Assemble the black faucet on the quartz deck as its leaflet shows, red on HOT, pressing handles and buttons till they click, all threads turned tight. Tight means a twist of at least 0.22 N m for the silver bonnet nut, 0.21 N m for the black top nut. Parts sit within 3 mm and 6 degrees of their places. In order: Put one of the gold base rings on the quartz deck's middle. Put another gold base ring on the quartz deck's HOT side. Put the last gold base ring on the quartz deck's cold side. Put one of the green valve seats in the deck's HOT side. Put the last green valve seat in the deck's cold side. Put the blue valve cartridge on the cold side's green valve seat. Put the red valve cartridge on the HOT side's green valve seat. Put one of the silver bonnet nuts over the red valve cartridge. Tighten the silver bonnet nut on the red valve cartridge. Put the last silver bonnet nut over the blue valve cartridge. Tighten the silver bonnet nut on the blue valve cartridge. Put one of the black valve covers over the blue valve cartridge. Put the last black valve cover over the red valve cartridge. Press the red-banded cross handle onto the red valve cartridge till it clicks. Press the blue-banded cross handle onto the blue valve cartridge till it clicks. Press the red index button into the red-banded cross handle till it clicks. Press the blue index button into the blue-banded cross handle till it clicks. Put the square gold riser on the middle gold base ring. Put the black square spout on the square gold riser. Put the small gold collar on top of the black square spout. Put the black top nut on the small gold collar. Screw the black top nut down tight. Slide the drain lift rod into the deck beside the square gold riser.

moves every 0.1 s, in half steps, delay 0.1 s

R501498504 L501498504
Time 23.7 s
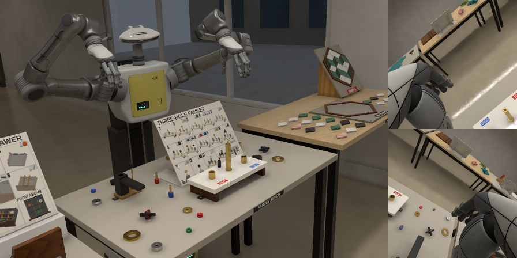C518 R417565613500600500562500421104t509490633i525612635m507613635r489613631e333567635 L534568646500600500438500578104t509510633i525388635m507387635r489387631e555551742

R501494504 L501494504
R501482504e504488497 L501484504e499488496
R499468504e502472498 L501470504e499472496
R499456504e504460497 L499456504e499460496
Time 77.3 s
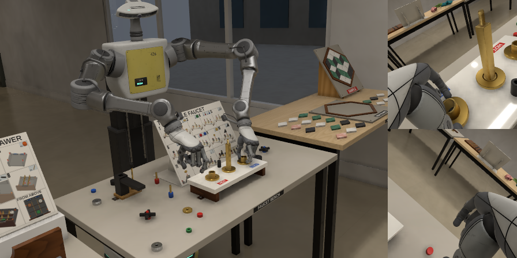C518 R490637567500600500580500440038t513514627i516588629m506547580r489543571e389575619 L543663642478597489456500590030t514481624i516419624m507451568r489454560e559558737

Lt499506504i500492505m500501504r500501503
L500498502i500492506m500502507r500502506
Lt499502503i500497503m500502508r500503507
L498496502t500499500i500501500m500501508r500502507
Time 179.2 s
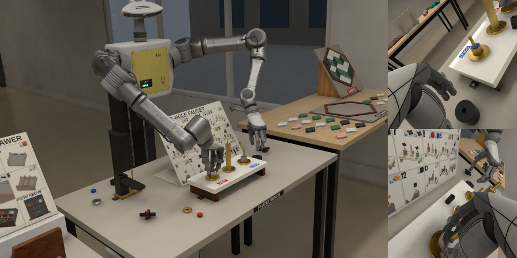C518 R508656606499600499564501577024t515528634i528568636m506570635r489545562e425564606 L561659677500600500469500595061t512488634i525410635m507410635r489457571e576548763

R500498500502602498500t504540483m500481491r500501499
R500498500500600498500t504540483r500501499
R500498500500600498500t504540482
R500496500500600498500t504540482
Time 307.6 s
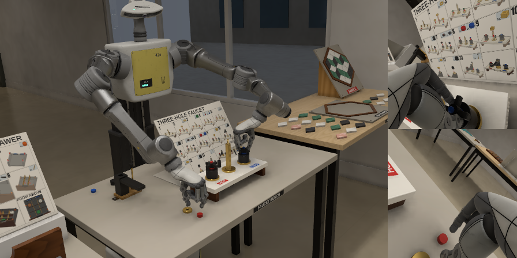C518 R490668561500600500591500459019t515526634i516576635m507546580r489543571e403563601 L543650642500600500600500501007t516467634i517435635m507452568r489454560e554587721

R518526497t500502500i500499500
R512524498t500508498i501492499m500501498r500500498 Li500499500
R504522501t501515496i502485496m500500496r500500497 Lt500500499
R501520504t499497500i499501500m500500501r500500501 Lt500503499i500497499
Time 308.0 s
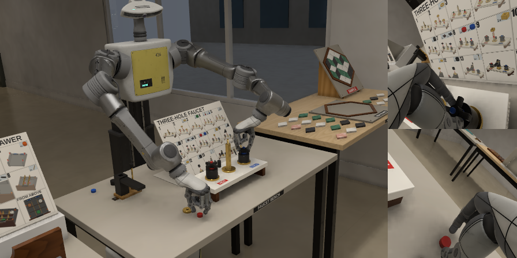C518 R494674560500600500591500459011t516532633i517571634m507547579r489543570e409568603 L544649642500600500600500501010t515469634i517432636m507452568r489454560e554587721

R498510502i499507502r500500502 Lt499506499i499493499m500501505r500501504
Rt498489503i498511503 Lt499507500i499491499m500501504r500501506
Rt499495501i499504501 Lt499504500i499494500m500501508r500501507
Rt500499500 L500492502t500501501m500500505r500501506
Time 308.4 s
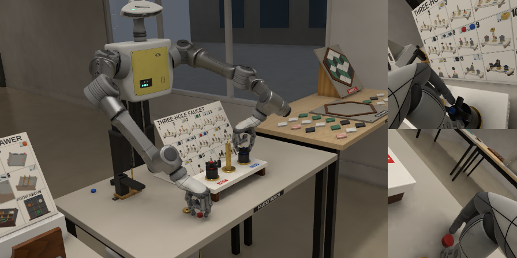C518 R494676560500600500591500459018t515526634i516574635m507547581r489543571e410570603 L543649642500600500600500501020t514475633i516425635m507453572r489455565e554587721

L498474502i500500501m500500503r500501505
L500462510500496500500m500500502r500501503
Ri500501500 L501462530504490499500t500499500i500501500m500500502
L501470555508482501500
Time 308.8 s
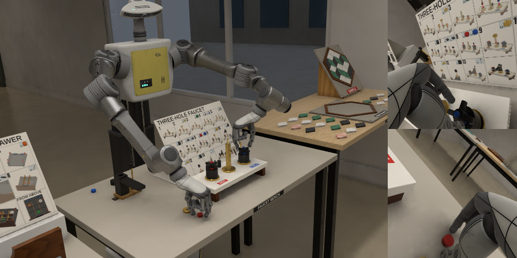C518 R494676560501600500591500459018t515526634i516575635m507547581r489543571e410571603 L544643643500600501600500503020t514475634i516423636m507453576r489456571e556585722

L503476581511474502500m500500502
L504478597513470504500m500500502
L505480603515468506500m500500502
L505480603515466506500m500500502
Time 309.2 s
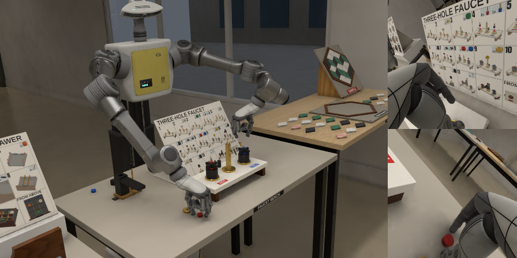C518 R494676560500600500591500459018t515527634i516575635m507547581r489543571e410571603 L544638661499600508597499522019t514474634i516424635m507453579r489456571e567583740

L503480603515466508500
L503480603516466510500e519500606
L505482603514466510500
L505482603514466510500
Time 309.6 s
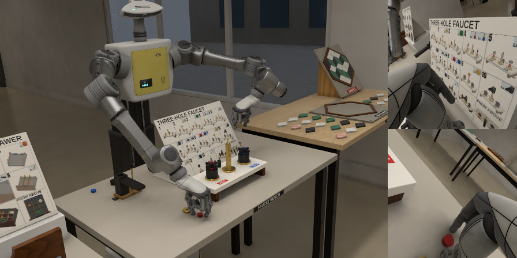C518 R494676560500600500591500459018t515527634i516575635m507547581r489543571e410571603 L545634683491598517589500547019t514474634i516424635m507453580r489456571e573582764

L505480605514466510500
Ri500500501 L505480603512466510500
L505482605512466512500
L505482603512466512500
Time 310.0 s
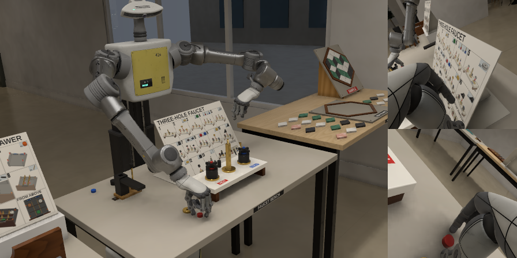C518 R494676560500600500591500459018t515527634i516575636m507547581r489543571e410571603 L546629705480595522574500568019t514474634i516424635m507453580r489456571e574577790

Ri500500499 L504482597510468513500
L504484586508472511500
L503488566508480509500
L501492544505486507500
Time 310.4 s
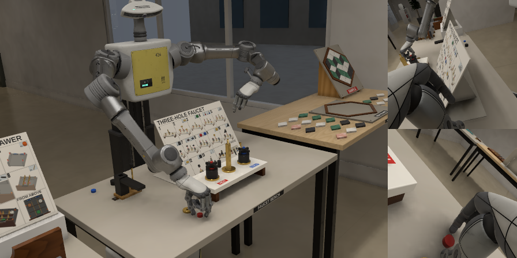C518 R494676560500600500591500459018t515527634i516574635m507547581r489543571e410571603 L547626725467592522556500583019t514474634i516424635m507453580r489456571e569567814

L499496518
hold
hold
hold
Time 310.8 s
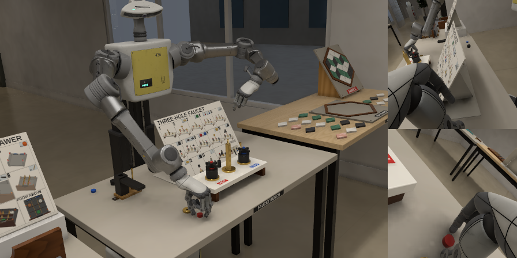C518 R494676560500600500591500459018t515526634i516574635m507547581r489543571e410571603 L547625729464591522553500585019t514474634i516424635m507453580r489456571e567563820

Rt500502500i500499500
Rt501509499i501492499m500500497r500500498
R496498503t501514497i502487497r500500497 L496498501
Rt500498500i500502500m499500500r500500501
Rt499493501i499507501r500500502
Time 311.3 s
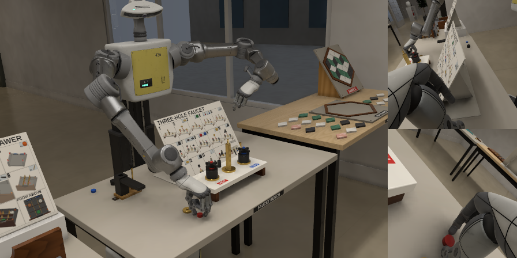C518 R494676560500600500591500459008t516534633i517568634m507547578r489544570e410571603 L547625729464591522553500585019t514474634i516424635m507453580r489456571e567563820

Rt498491502i498508502r500500502 L496498501
Rt499496501i499503501
Rt500499500
R496500503 Lt500502501i500497501m500500502
